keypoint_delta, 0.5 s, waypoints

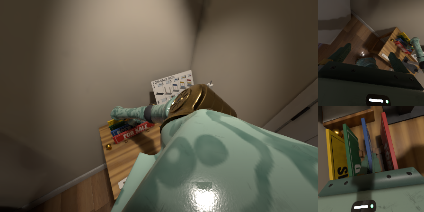R -154 662 532, 52 79 32, 52 0 -85, 9. L -419 195 -166, -30 85 44, 56 -21 80, 110. Base. Head -70 43. Camera 738, 0 68 73, 100 0 0

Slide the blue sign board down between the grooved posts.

R499316501503501493494501507 L500500500 B500500500
